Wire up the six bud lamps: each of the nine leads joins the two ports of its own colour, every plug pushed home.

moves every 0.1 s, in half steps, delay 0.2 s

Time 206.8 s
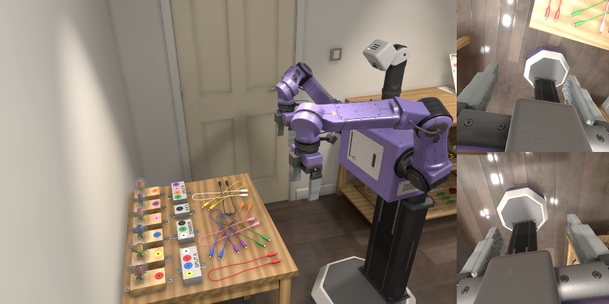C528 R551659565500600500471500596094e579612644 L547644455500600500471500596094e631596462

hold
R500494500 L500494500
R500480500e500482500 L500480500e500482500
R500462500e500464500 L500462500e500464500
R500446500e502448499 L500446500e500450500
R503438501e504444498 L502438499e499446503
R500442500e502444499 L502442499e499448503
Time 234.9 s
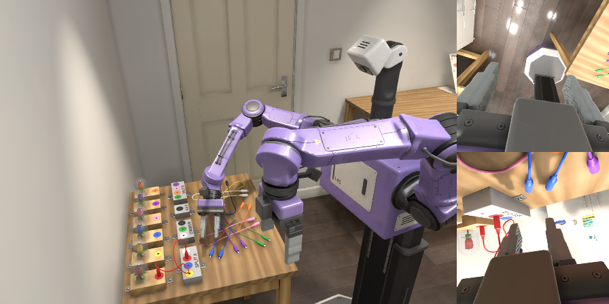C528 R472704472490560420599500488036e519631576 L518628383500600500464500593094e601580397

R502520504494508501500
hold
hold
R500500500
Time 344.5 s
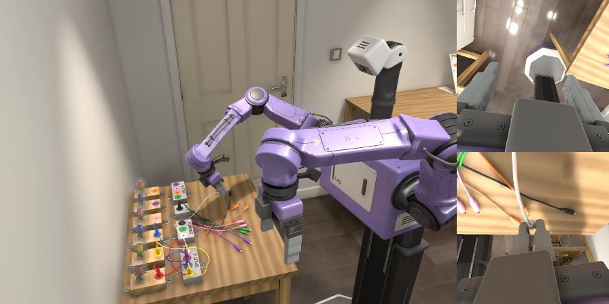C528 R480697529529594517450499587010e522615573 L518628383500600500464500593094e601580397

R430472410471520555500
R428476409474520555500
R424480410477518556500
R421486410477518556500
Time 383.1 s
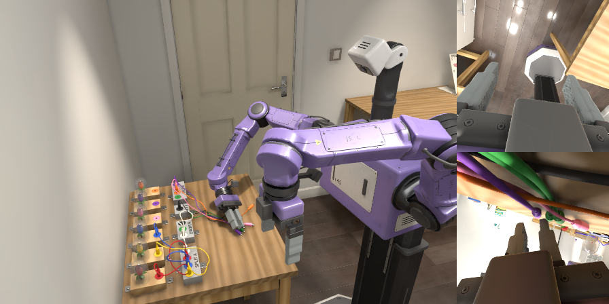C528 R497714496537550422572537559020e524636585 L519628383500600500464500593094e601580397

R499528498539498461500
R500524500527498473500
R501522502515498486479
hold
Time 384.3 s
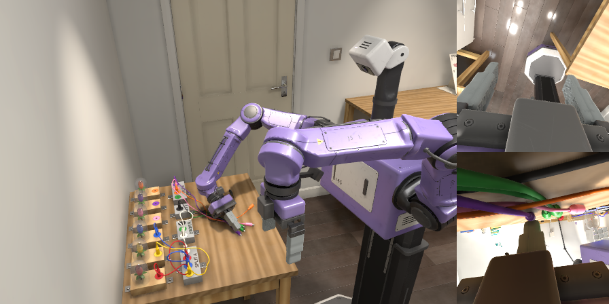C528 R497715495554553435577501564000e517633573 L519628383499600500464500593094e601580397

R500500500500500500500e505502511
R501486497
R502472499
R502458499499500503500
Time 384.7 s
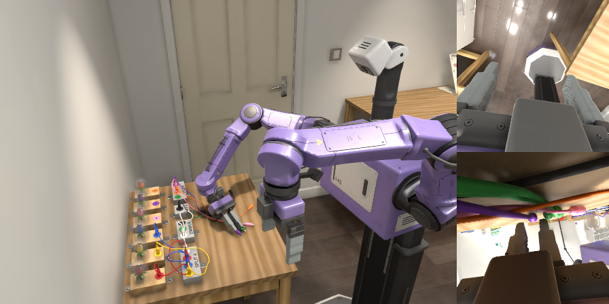C528 R497716495554553435577500564020e517634574 L518628383500600500464500593094e601580397

R503454501501500502516
R502458499
R500466500
R500478500
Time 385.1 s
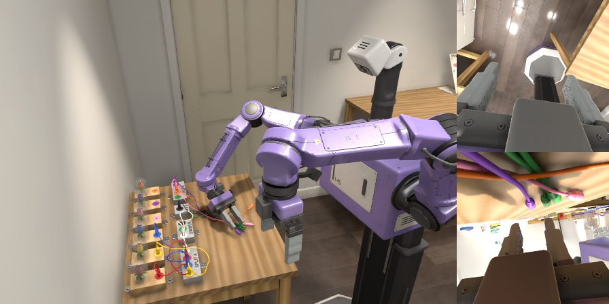C528 R497710495554553435577501564036e519631576 L519628383500600500464500593094e601580397

R500490500
hold
hold
hold
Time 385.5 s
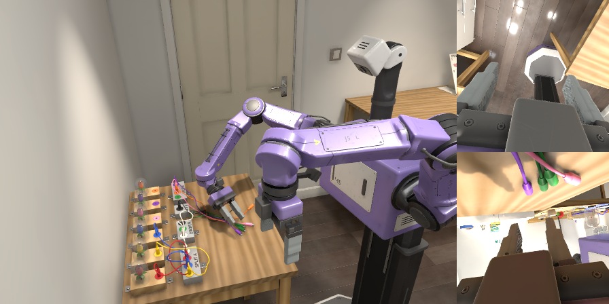C528 R497705495554554435577501564036e520628577 L518628383500600500464500593094e601580397

R497528499500502500484
R495554498503502501500
R495560498
R496548497
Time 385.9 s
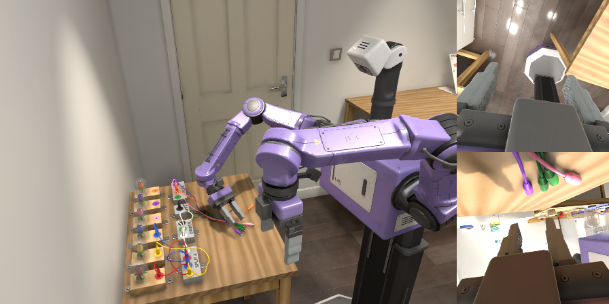C528 R497708495553554435577501564021e519630576 L518628383500600500464500593094e601580397

R499528498
R500516500
R497506499500502500500
R496504497
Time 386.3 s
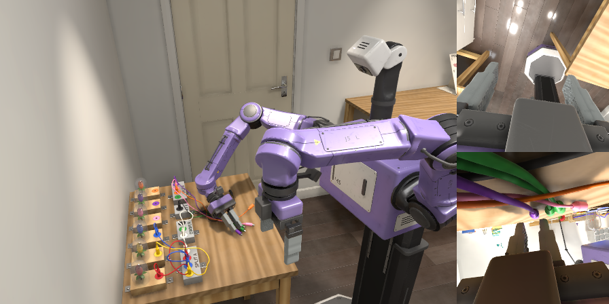C528 R496715495553554435577500564020e517633573 L518628383500600500464500593094e601580397

R496502496
R493502495
R496504496
R499506498
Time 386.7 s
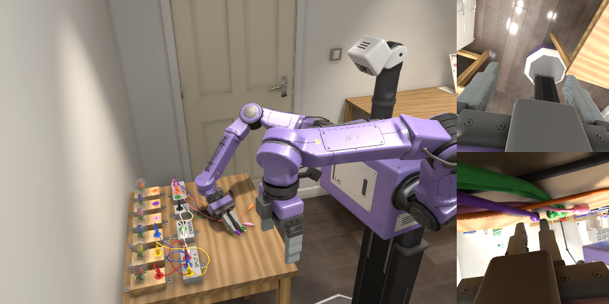C528 R496716495553554435578500563020e517633572 L519628383500600500464500593094e601580397

R501510502
R503514501
R500516500
R499514498
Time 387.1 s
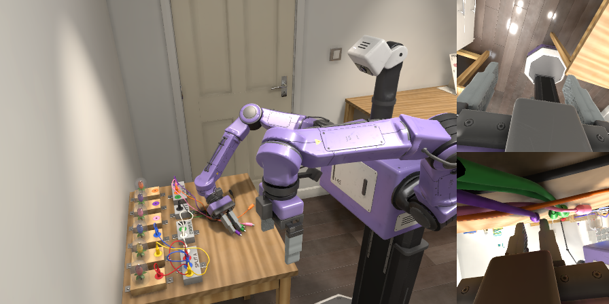C528 R496716494553554435578500563021e517634572 L519628383500600500464500593094e601580397

hold
hold
R500502500500500500480
R500502500
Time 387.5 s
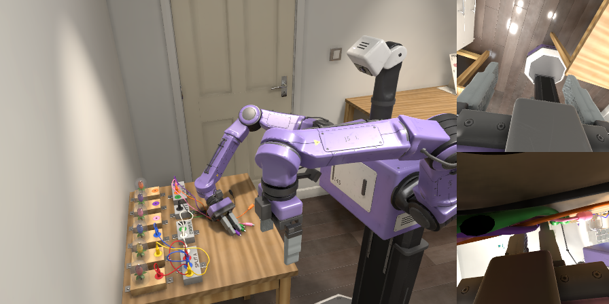C528 R496718494553554435578500563020e516634572 L518628383500600500464500593094e601580397

hold
hold
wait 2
R496478504508494507500
R489454510516488514500
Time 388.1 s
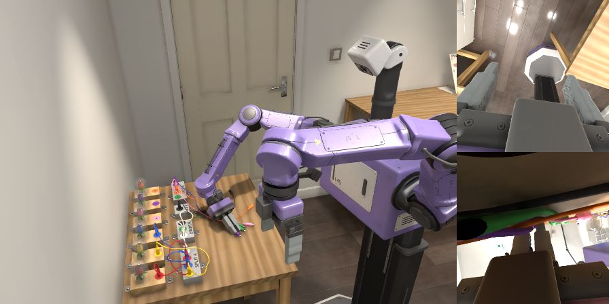C528 R496718494553554435578500563010e516634571 L519628383500600500464500593094e601580397

R475430526526478525500e513432498
R462424541531470531500
R447428560535462538500
R436436572535458543500
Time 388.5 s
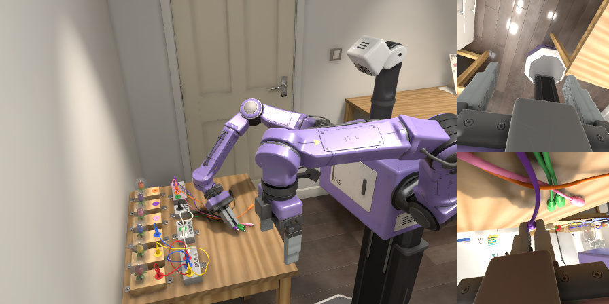C528 R493710497552565445572500569010e517628571 L518628383500600500464500593094e601580397

R428446580534454546500
R427452581531452549500
R427456581528450551500e520458499
R427460579524450553500e522468513
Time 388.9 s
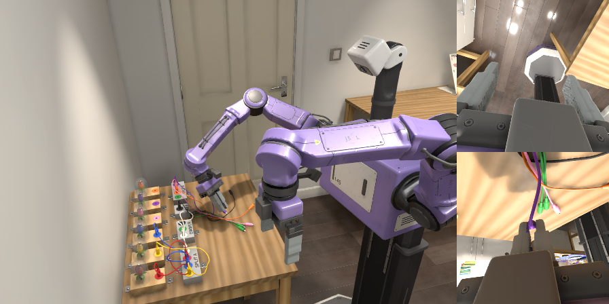C528 R481699511541588475550501587010e520613568 L518628383500600500464500593094e601580397

R427464579520448553500
R426468575515446553500
R426472575509444554500
R426474571504444554500
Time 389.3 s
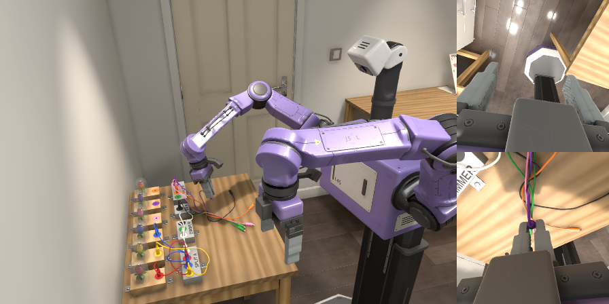C528 R470693523519598494525501597010e524609570 L518628383500600500464500593094e601580397

R422476568500444554500e537528575
R416478564497444553500e533544575
R405482556492446551500e524556566
R394488548490446547500e512558547
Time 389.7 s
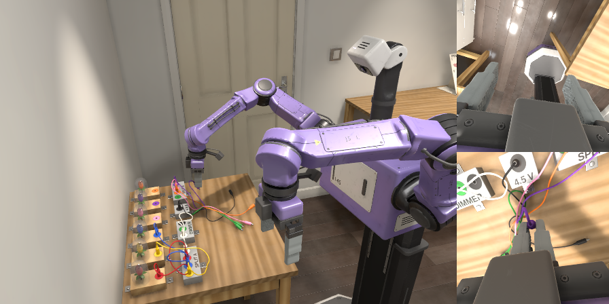C528 R455688536485599497487501599010e531612583 L518628383500600500464500593094e601580397

R381492530486450543500
R369500516486454538500
R364516501485460532500
R367538493487466527500
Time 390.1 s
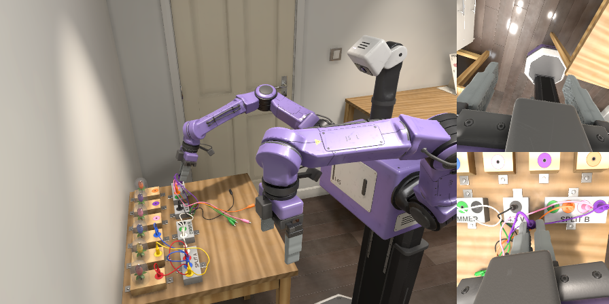C528 R436686543464592482457501590010e531621588 L519628383500600500464500593094e601580397

R389566488488474521500
R413588487492482515500
R445590489494490510500
R469578491
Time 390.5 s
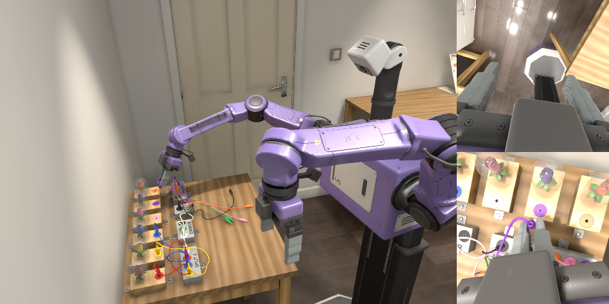C528 R416695542457585469441500581010e520630577 L518628383500600500464500593094e601580397

R486550494
hold
R499508498
hold
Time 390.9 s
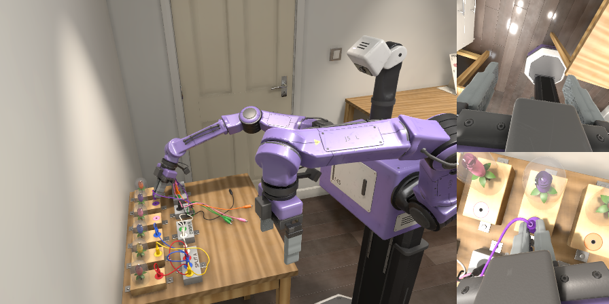C528 R412706541456583467440500580010e516637572 L518628383500600500464500593094e601580397

hold
R500506500
R501512502
R501516502
R501518502
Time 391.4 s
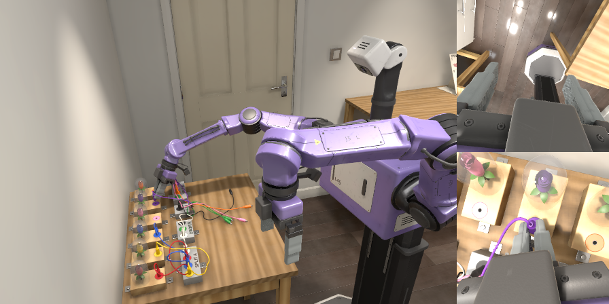C528 R412706541456583467440500580010e516637571 L518628383500600500464500593094e601580397

R500522500
R500524500
R500528500
R500532500
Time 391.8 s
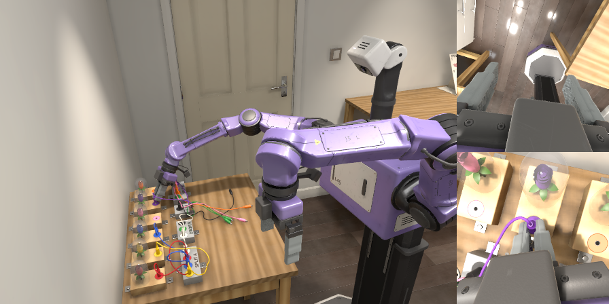C528 R412709541456583467440500580010e516638571 L518628383500600500464500593094e601580397

R500532500
hold
hold
hold
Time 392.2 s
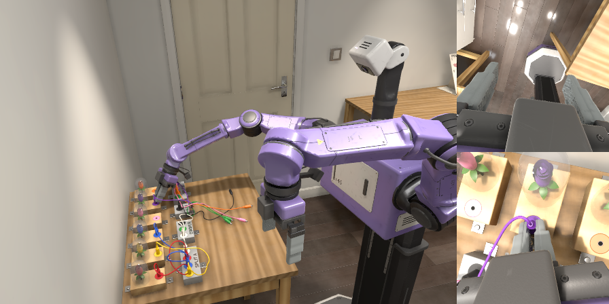C528 R412711541454582466440500580010e515640571 L519628383499600500464500593094e601580397

R500510500501500497500
R500500500500500500511
R502498499498500501500
hold
hold
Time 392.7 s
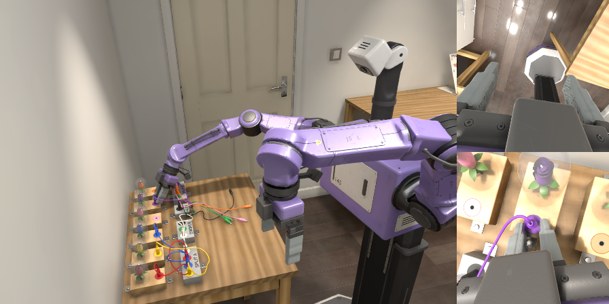C528 R412711541454582466440500580021e516639572 L518628383500600500464500593094e601580397

R504492500
R513474504502500499500
R525452510504502496500e521466534
R553430512509504487500
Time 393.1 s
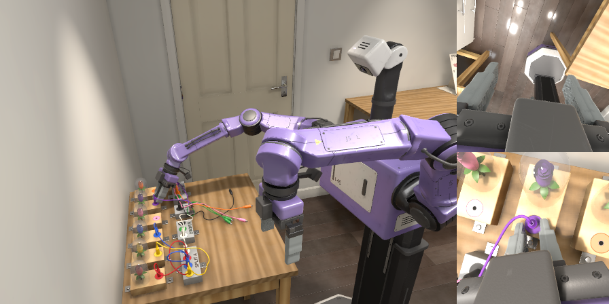C528 R412710541454582466440500580021e516639573 L519628383500600500464500593094e601580397

R581424511515508477500
R610432505523512466500
R627448499528516457515
R634466496533518450500
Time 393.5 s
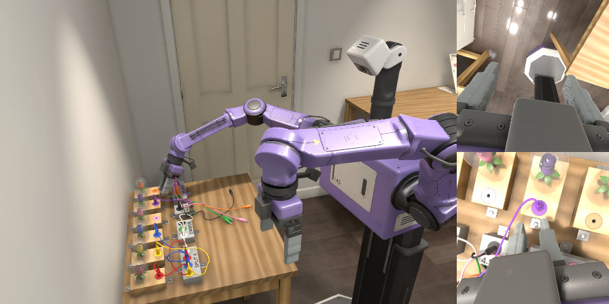C528 R424698543462589474443500582021e523627581 L518628383500600500464500593094e601580397

R636480495533518445500e513446489
R635490493533518441500e503452474
R634496491532518439500e493460463
R632498488531516437500
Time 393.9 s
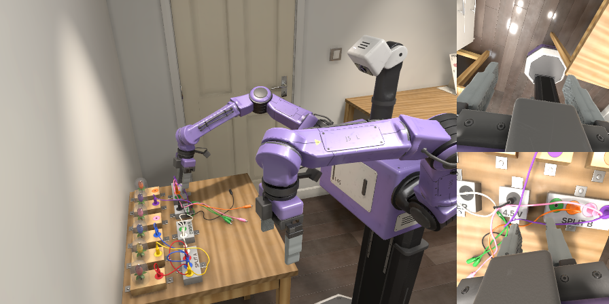C528 R447693541489599494453500588036e527617581 L518628383500600500464500593094e601580397

R630502487530516436500
R625504487528516435500
R623508488527516433500
R622512489526516431500e470500439
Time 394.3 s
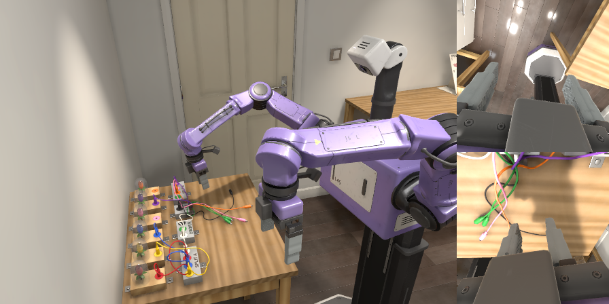C528 R467693540520598509461500592036e525612575 L518628383500600500464500593094e601580397

R619516488523516430500e468512440
R615526488522516428500e465526439
R609534486521514429500e463538438
R597548488517514436500
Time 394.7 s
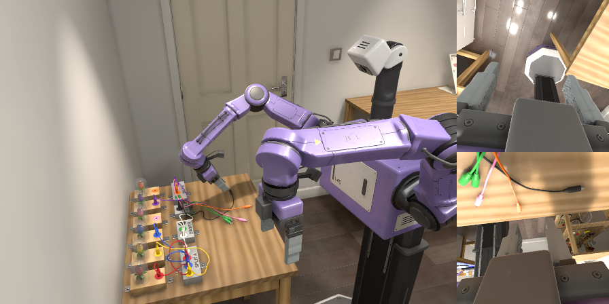C528 R490696537562577518471500596036e519612563 L518628383500600500464500593094e601580397

R580558489514512444500
R555564493510510457500
R533560495506506472500
R517542498502504486500
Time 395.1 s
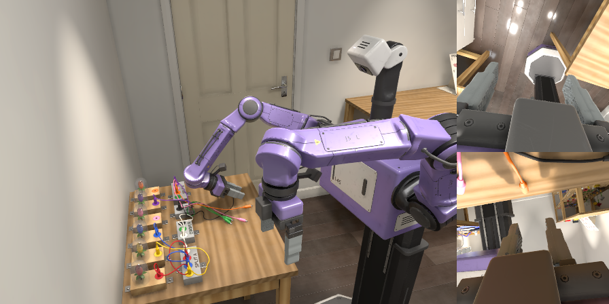C528 R503704535584551519478500597036e514618556 L518628383500600500464500593094e601580397

hold
R502506499
hold
hold
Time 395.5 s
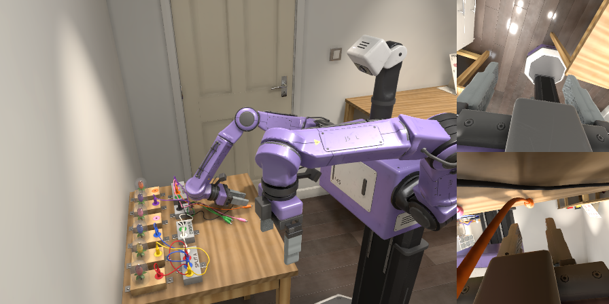C528 R506710535588543518480501598036e511627551 L518628383500600500464500593094e601580397

R504506500499500507488
R508514503498502514500
R511524504498502519500
R511532504496502520500e508496534
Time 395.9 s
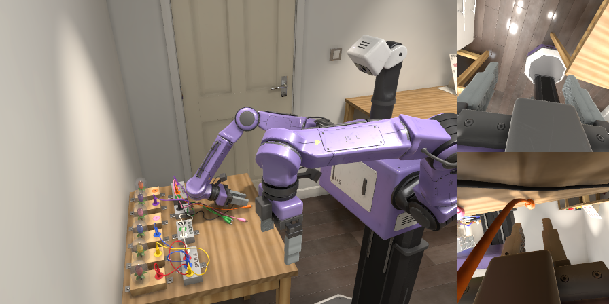C528 R507712535587546518480500598024e511626552 L518628383500600500464500593094e601580397

R508534503498500514500
R505530502498500510500
hold
R500508500
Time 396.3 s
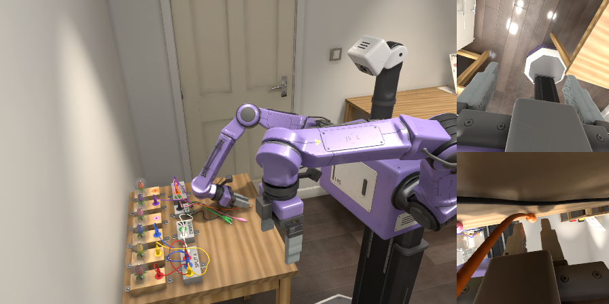C528 R508716535583554516481500598024e512626556 L519628383500600500464500593094e601580397

R500502500
hold
hold
R500500500500500500476
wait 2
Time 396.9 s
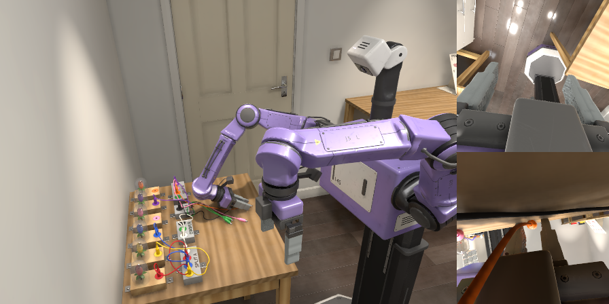C528 R508718535582555516481500598023e512626557 L518628383500600500464500593094e601580397

hold
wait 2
R495476503498500510500
R486452507496500520500
R464428518493500535500
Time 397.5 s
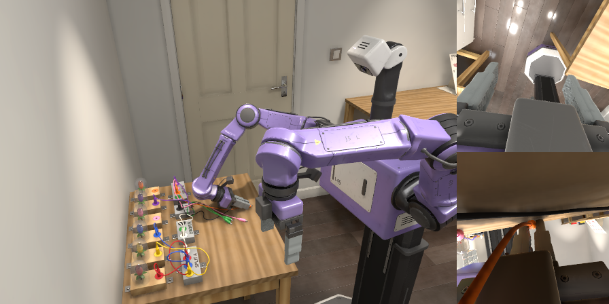C528 R508718535582555516481500598010e513625557 L518628383500600500464500593094e601580397

R444422530491500545500e552430573
R418424541488500553500
R400434550488498557500
R388444554487498560500
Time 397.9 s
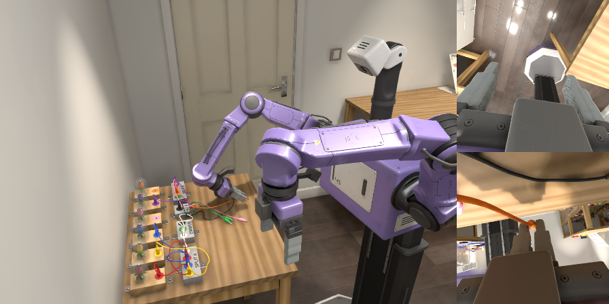C528 R501706539568572513481500598010e521613569 L518628383500600500464500593094e601580397

R383450552487498560500
R384454549488500562500e545500563
R382458545488500562500e541510560
R381462544487500563500e535520556
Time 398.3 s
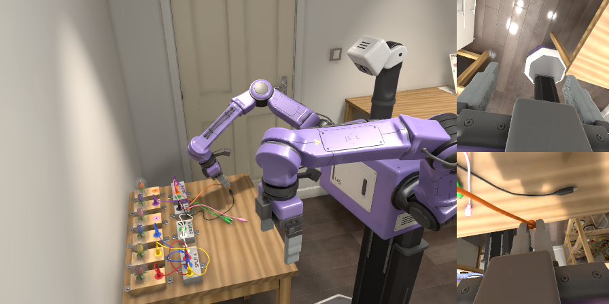C528 R485697547543590508481500598010e528610577 L518628383500600500464500593094e601580397

R379466540487498563500e532526551
R377470537487498564500e527530545
R377474535487500564500e519534538
R372478530488500562500e509534527
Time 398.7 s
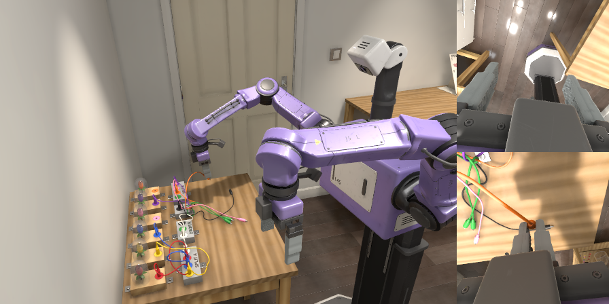C528 R462690556503600500480501598010e535613589 L518628383500600500464500593094e601580397

R368484530488500557500
R363492526490500552500
R360502523490500547500
R359520517493500539500
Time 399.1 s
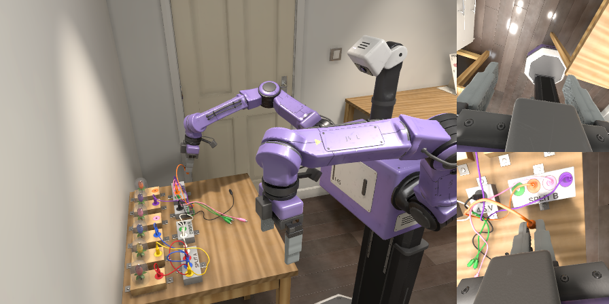C528 R440686561469595493479501598010e535618591 L519628383500600500464500593094e601580397

R364540514494500532500
R386568508496500522500
R414588503496500515500
R446592500498500510500
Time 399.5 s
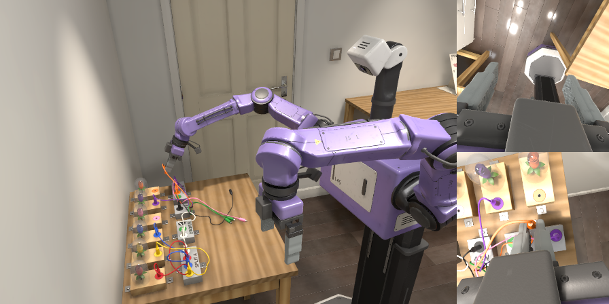C528 R417690565449586489479500598010e524625581 L518628383500600500464500593094e601580397

R470580497
R486552498
hold
R500510500
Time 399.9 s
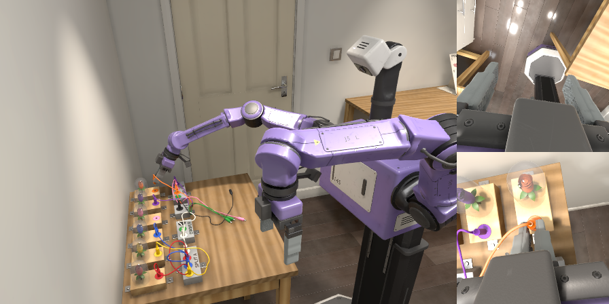C528 R407704565445583488479500598010e518634574 L518628383500600500464500593094e601580397

hold
R502502499
hold
hold
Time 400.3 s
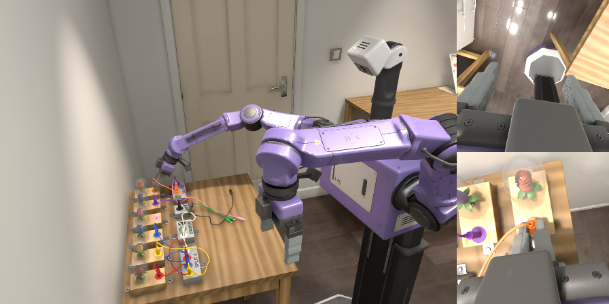C528 R407706565445582488479500598010e517635574 L518628383500600500464500593094e601580397

R499504498
R499508498
R499514498
R500516500
R500522500
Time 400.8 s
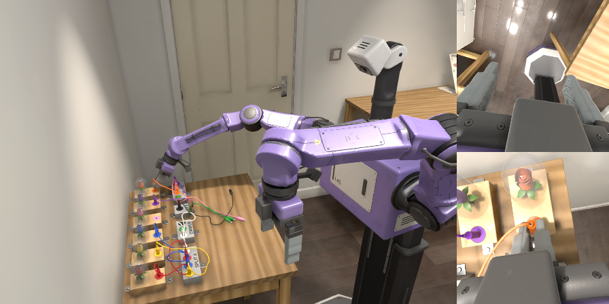C528 R407707565445582488479500598010e517636574 L518628383500600500464500593094e601580397

R500526500
R500528500
R500532500
R500532500
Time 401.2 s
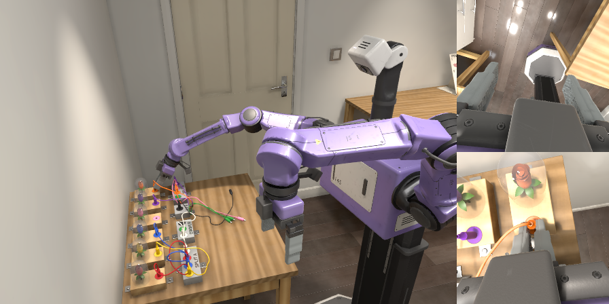C528 R407709565444582488479500598010e517637573 L519628383499600500464500593094e601580397

hold
hold
hold
R500510500499500498500
R502502499498500501511
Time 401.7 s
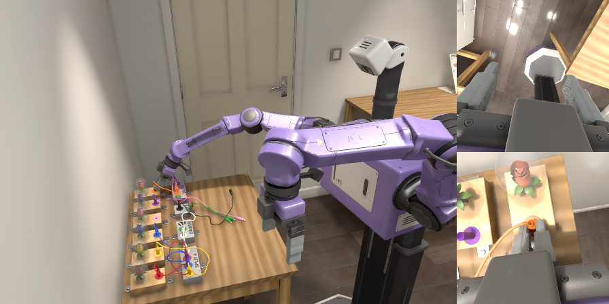C528 R407711565443581488479500598010e516638573 L519628383499600500464500593094e601580397

R502498499
hold
hold
R504492500
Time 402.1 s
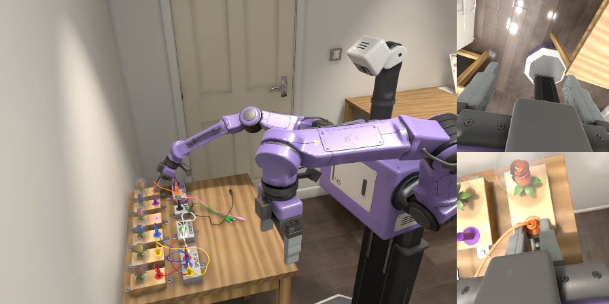C528 R407711565443581487479501598021e517637574 L518628383500600500464500593094e601580397

R515474499501500497500e511480517
R530452498502502495500e522456531
R558432487504508485500e537428538
R587424472504514476500
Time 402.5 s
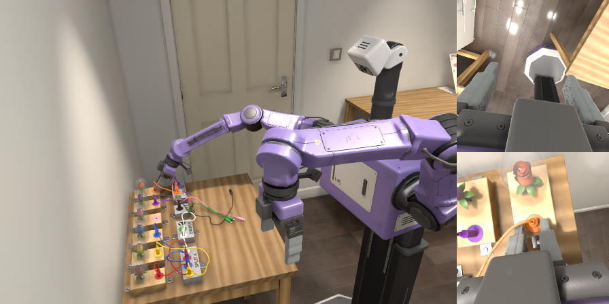C528 R409707565444582488480501598021e519633577 L518628383500600500464500593094e601580397

R610432456505520462500
R625448446505524453515
R630468438506528445500
R631482435505530442500
